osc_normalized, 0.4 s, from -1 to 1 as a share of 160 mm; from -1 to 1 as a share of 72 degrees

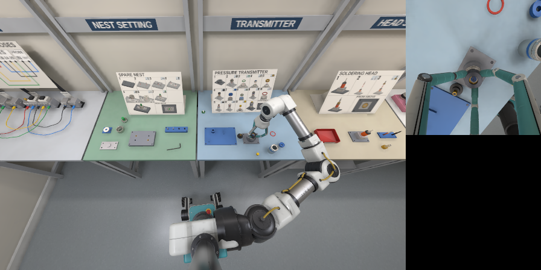R 518 -392 921, 0 0 -100, -99 11 0, 31, tips 0 -21 199, 19 11 199, -18 14 199. Base. Camera 132 -19 1774, 44 -5 -90, -11 -99 -1

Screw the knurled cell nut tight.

[0.001, 0.003, 0.003, -0.001, -0.001, -0.186, 0.85, 0.000, 0.000, 0.000, 0.000, 0.000, 0.000, 0.015, 0.054, 0.009, 0.000, 0.000, 0.000]
